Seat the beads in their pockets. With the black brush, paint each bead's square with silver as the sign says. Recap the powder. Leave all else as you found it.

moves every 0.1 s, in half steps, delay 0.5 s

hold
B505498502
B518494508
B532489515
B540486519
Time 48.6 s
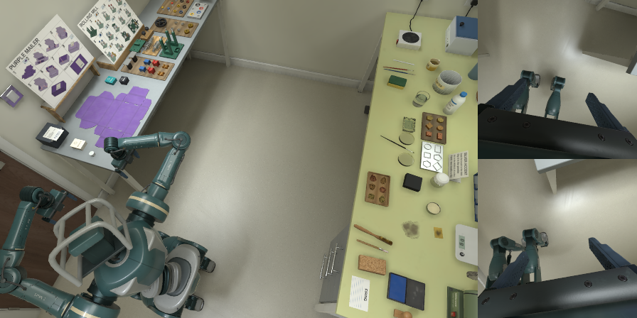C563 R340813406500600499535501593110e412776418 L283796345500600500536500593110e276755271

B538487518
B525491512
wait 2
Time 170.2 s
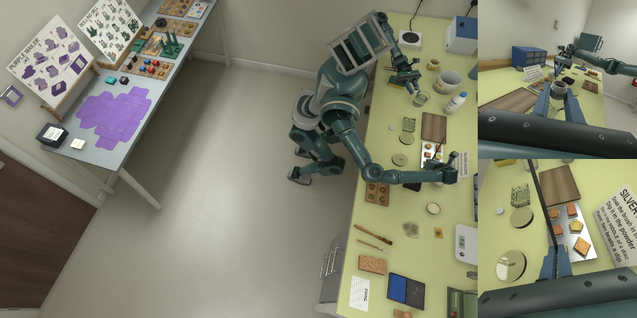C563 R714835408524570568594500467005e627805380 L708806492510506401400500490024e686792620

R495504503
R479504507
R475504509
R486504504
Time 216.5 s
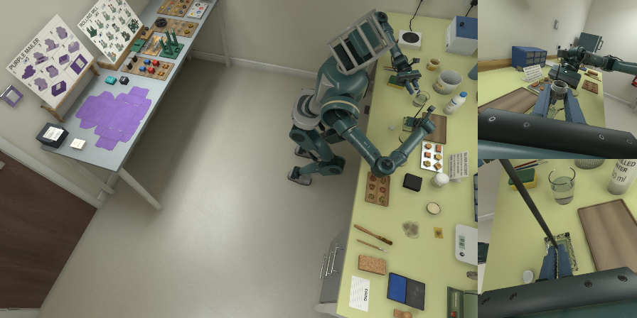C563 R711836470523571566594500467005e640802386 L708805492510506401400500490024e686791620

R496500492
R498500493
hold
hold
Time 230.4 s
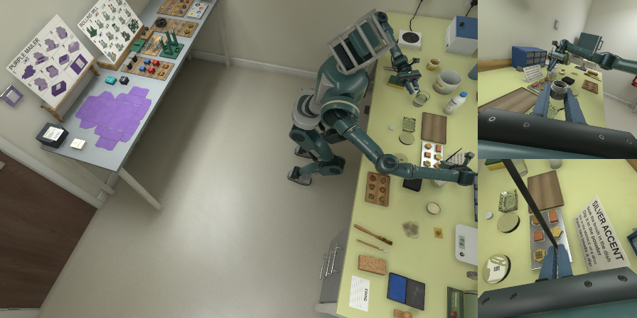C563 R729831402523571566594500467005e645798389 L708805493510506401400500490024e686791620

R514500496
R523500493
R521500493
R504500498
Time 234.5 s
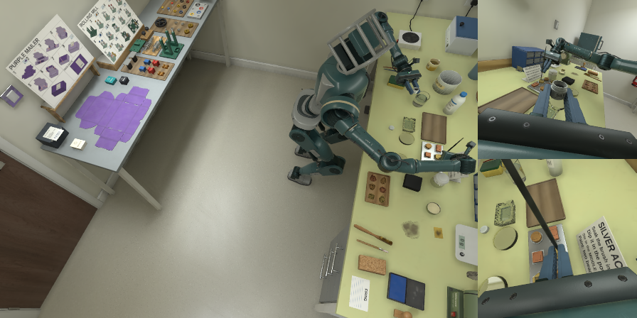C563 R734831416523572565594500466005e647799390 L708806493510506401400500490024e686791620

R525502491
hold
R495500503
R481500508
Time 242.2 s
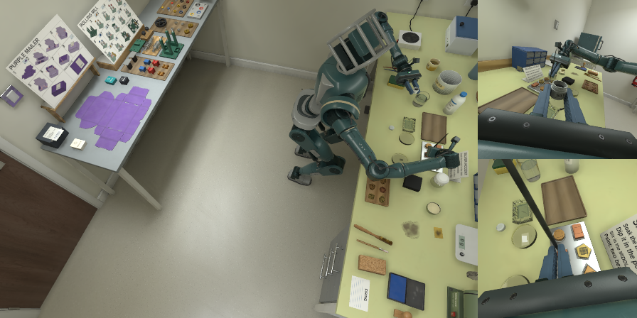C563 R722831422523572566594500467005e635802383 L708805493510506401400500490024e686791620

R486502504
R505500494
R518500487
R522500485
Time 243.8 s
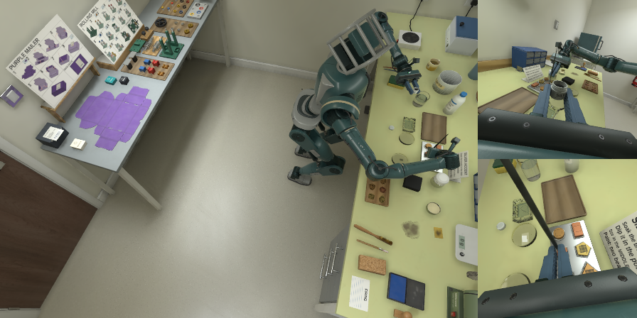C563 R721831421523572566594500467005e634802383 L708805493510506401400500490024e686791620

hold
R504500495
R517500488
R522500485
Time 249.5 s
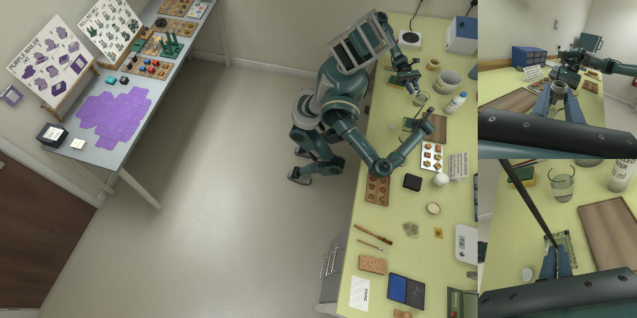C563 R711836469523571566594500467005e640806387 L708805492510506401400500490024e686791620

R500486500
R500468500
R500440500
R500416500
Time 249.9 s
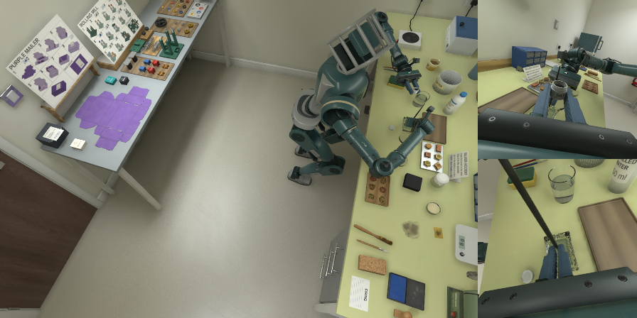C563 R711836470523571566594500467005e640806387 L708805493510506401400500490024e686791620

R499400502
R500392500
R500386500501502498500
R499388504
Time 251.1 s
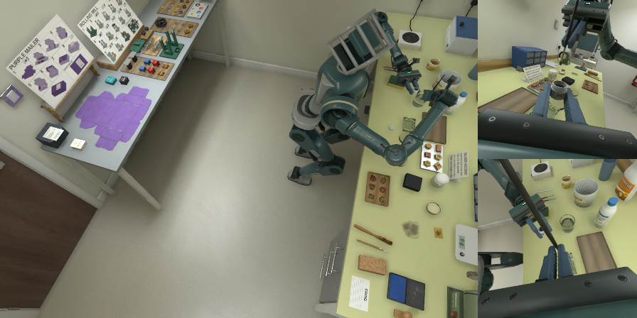C563 R710785477524572566594500467005e651780393 L708805492510506401400500490024e686791620

R499542507
R500532500
R501518498
hold
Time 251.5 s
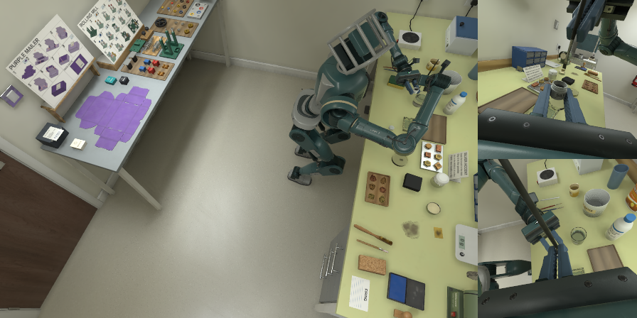C563 R708785494524572566594500466005e658777401 L708805493510506401400500490024e686791620

hold
hold
hold
hold
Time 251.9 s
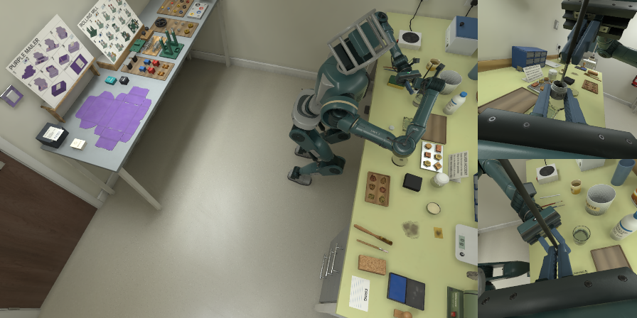C563 R708792495524571566594500466005e658781400 L708805492510506401400500490024e686791620

hold
hold
R500488500
R498474499
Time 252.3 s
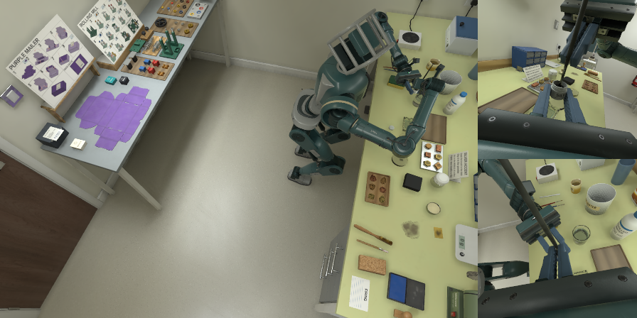C563 R708793495524571566594500467005e658781400 L708805493510506401400500490024e686791620

R494462485
R489460468
R480476438
R472500414
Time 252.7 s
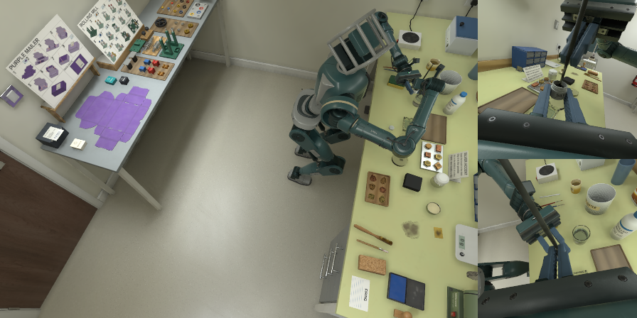C563 R708792495524571566594500466005e658780400 L708806492510506401400500490024e686791620

R468524405
R469538407
R471552411
R472556414
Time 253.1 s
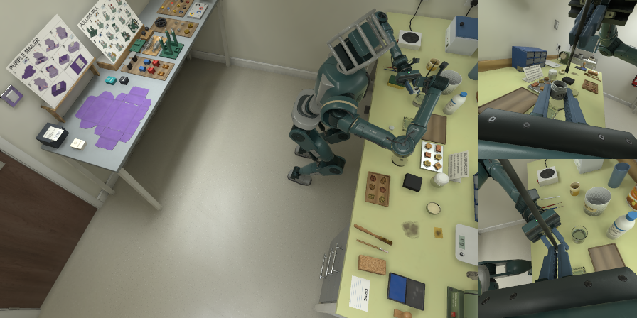C563 R706784487524571566594499466005e654778396 L708806493510506401400500490024e686791620

R472560414
R473560415
R473558415
R472558416
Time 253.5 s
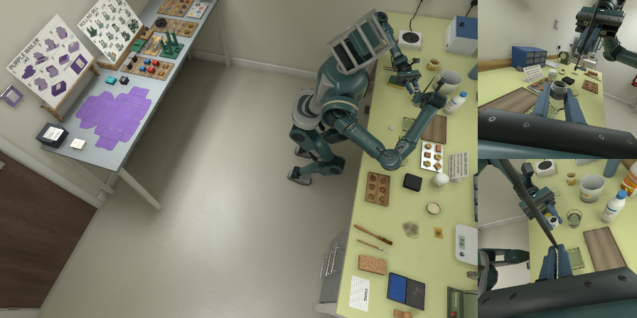C563 R699792467524571566594499466005e638786383 L708805493510506401400500490024e686791620

R472560414
R473560415
R473558415
R473558418
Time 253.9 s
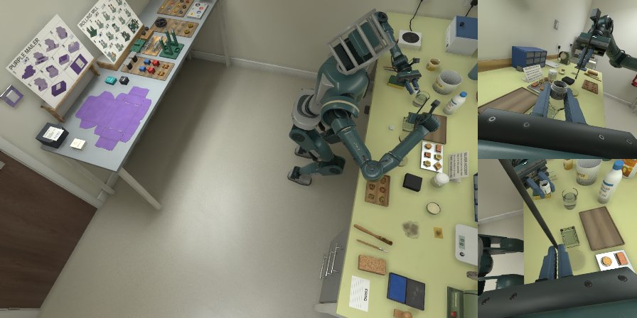C563 R693805448524571566594499466005e620793376 L708805492510506401400500490024e686791620

R477554433
R483552451
R492550471
R497546490
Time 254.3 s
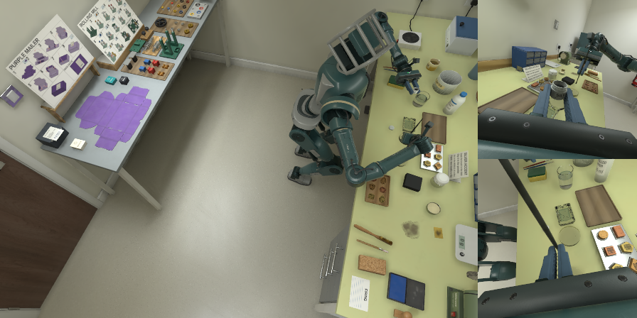C563 R687818429524571566594499466005e603796374 L708805493510506401400500490024e686791620

R501534498
R500520500
R500508500
hold
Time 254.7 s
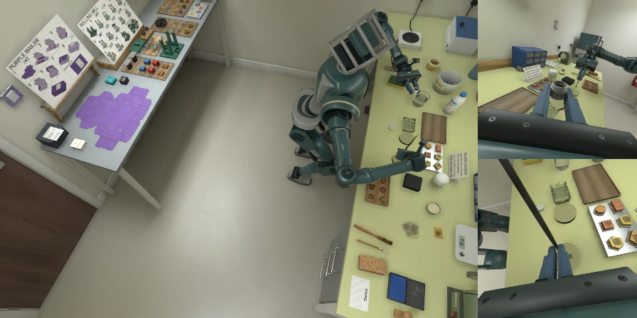C563 R683829418524571566594500466005e595796374 L708805492510506401400500490024e686791620

hold
R507500498
R518500494
R529500490
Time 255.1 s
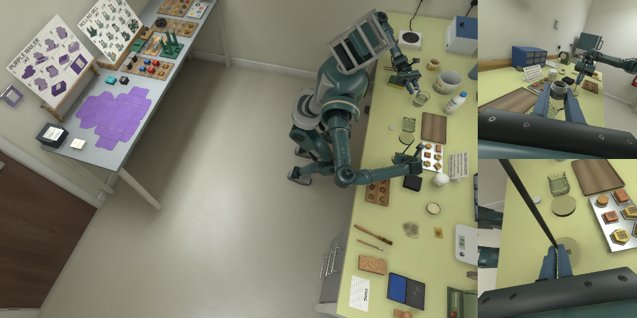C563 R683834418524571566594499466005e595797374 L708805492510506401400500490024e686791620

R538500487
R523500493
R489502504
R466500511
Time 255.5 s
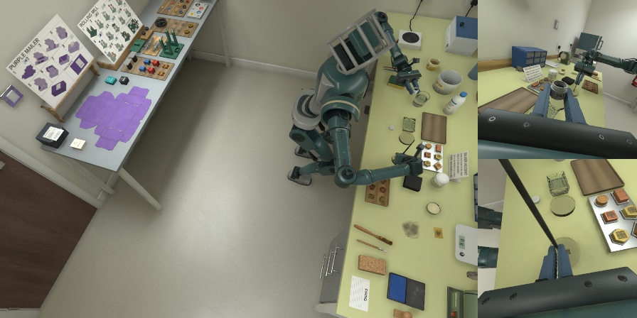C563 R685835417524571566594500466005e596798374 L708805493510506401400500490024e686791620

R458500515
R478500508
R510500497
R533500488
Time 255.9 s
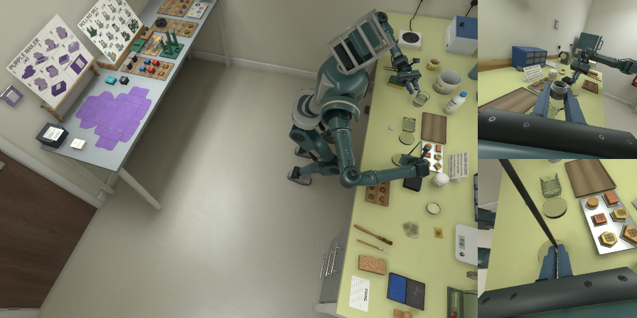C563 R688835416524571566594499466005e600799374 L708806493510506401400500490024e686791620

R540500485
hold
R492502504
R467502512
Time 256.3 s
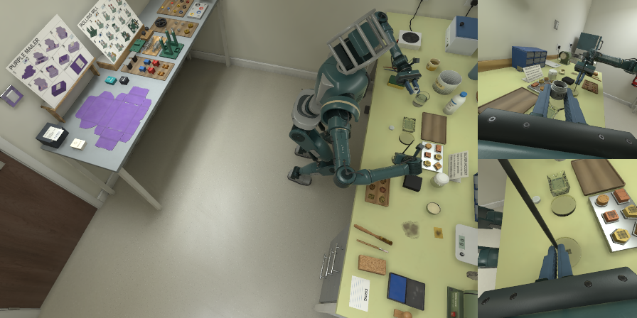C563 R684835417524571566594499466005e596798374 L708805493510506401400500490024e686791620

R458502515
R477500507
R508500496
R534500489
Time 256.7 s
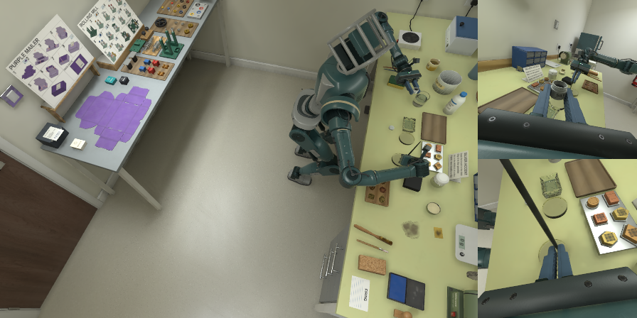C563 R688835416524571566594499466005e600799374 L708806492510506401400500490024e686791620

R541500487
R522502492
R489502504
R466500511
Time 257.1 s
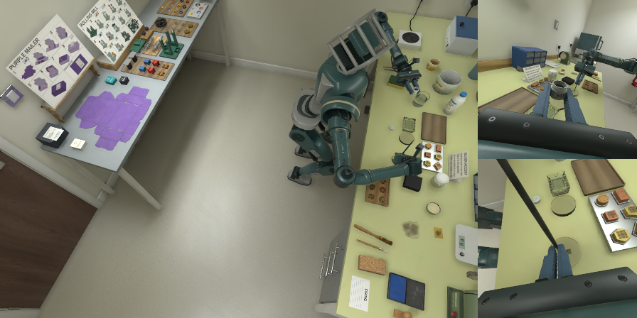C563 R684835417524571566594499466005e596798374 L708805493510506401400500490024e686791620

R458502515
R478500508
R511500496
R534500489
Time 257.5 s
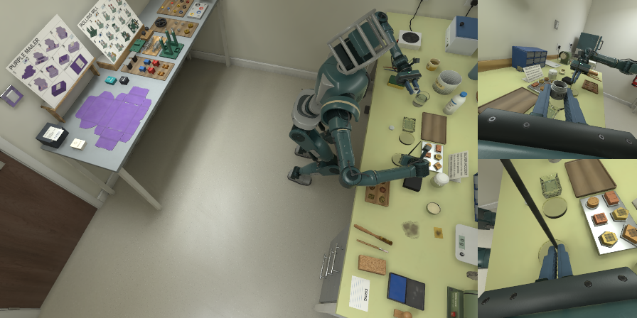C563 R688835416524571566594499466005e600800374 L708806493510506401400500490024e686791620

R541500487
R522500492
R489502504
R466502511
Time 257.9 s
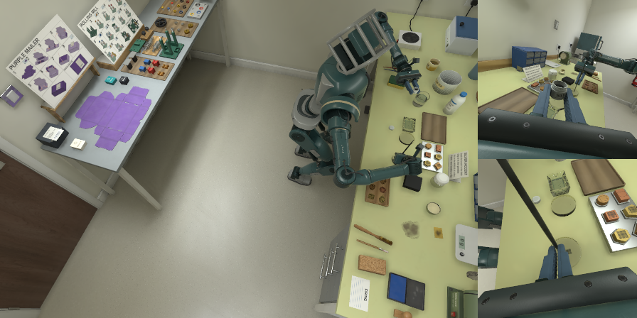C563 R684835417524571566594499466005e596798374 L708805493510506401400500490024e686791620

R458500515
hold
R511500496
R536502487
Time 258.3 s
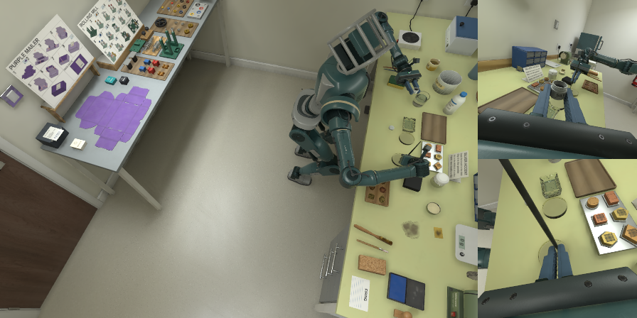C563 R688835416524571566594499466005e600800374 L708806492510506401400500490024e686791620

R541500487
R522502492
R490502503
R471500510
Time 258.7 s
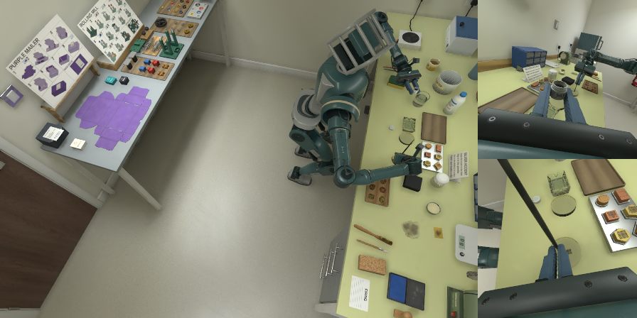C563 R684835417524571566594499466005e596798374 L708805493510506401400500490024e686791620

R470500512
R481500508
hold
R497500500
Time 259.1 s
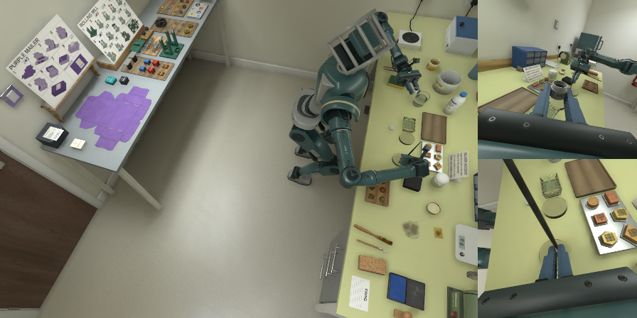C563 R688835416524571566594499466005e600800374 L708806493510506401400500490024e686791620

hold
hold
R500488500
R506476499
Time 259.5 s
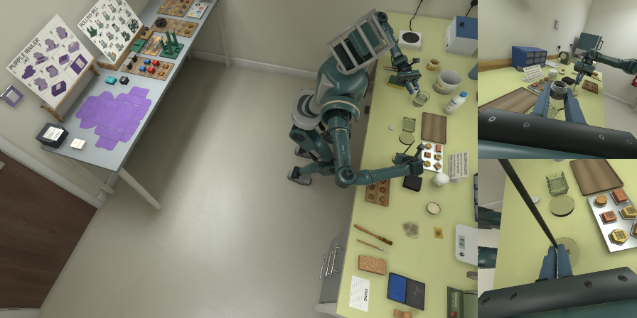C563 R684835418524571566594499466005e596798374 L708805493510506401400500490024e686791620

R529470502
R557470505
R582484506
R598496509499500502500
R603500508
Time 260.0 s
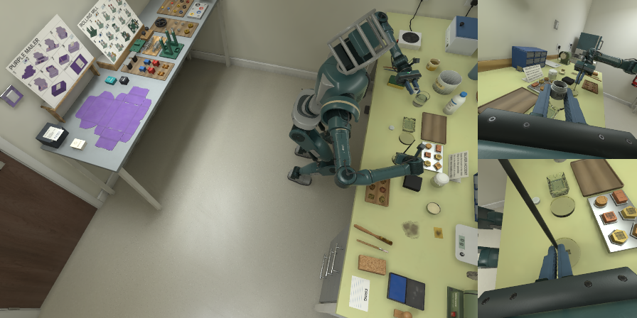C563 R684832418524571566594499466005e596798374 L708805492510506401400500490024e686791620

R599502507500500500500
R581506508
R557512505
R530514501
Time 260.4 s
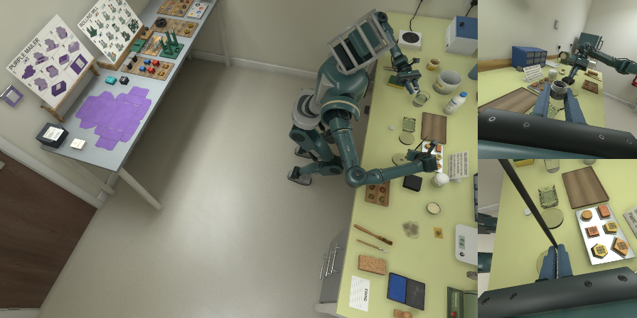C563 R698828419523571566594500467005e608801375 L708805493510506401400500490024e686791620

R511514499
R501510498
hold
hold
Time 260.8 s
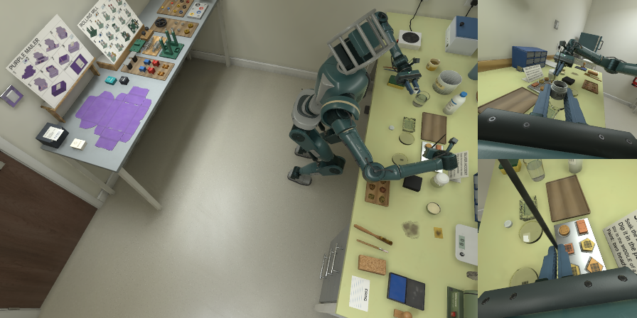C563 R718830421523571566594501467005e632804382 L708806493510506401400500490024e686791620

hold
hold
R501502498
R507502498
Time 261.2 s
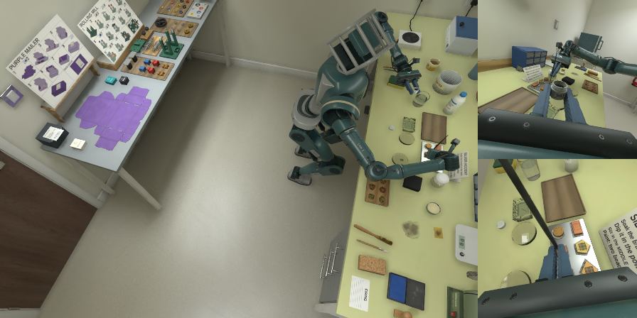C563 R720832420523571566594500467005e633804382 L708805493510506401400500490024e686791620

R512502494
R518502494
R515502494
R500502500
R485500506
R478500508
R479500507
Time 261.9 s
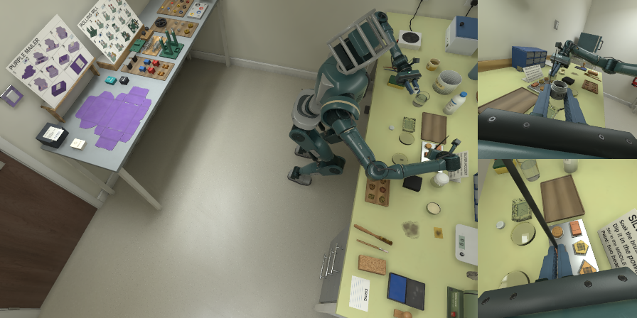C563 R721832420523571566594500467005e635804384 L708805493510506401400500490024e686791620

R496500502
R514500496
R525500491
R522502492
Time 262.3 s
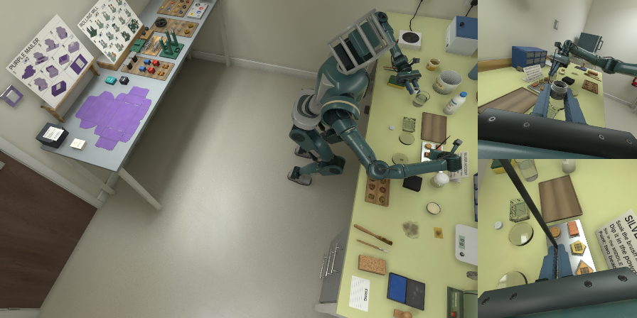C563 R720832420523571566594500467005e633804383 L708805493510506401400500490024e686791620

R503502500
R485502506
R477502507
R479502507
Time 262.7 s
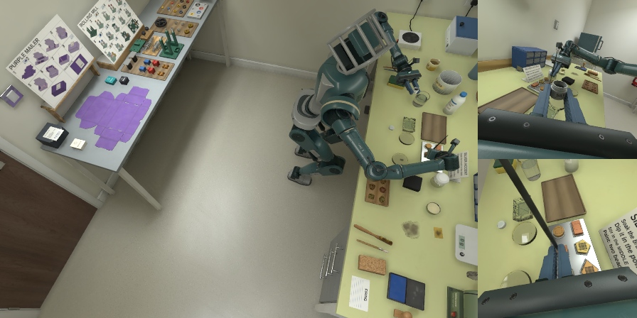C563 R721832420523571566594500467005e635804383 L708805493510506401400500490024e686791620

R496502502
R511500496
R514494496
R506488499
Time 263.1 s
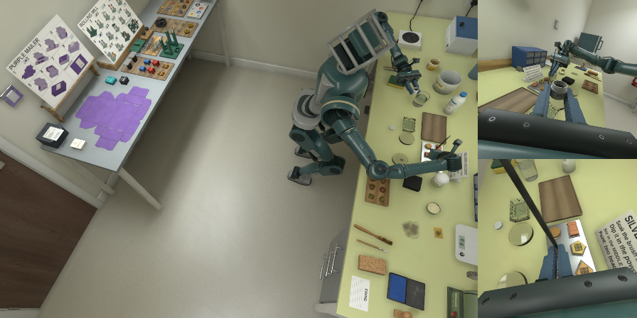C563 R721832420524571566594500467005e633804383 L708805493510506401400500490024e686791620

R502482504
R502482507
hold
R502496501
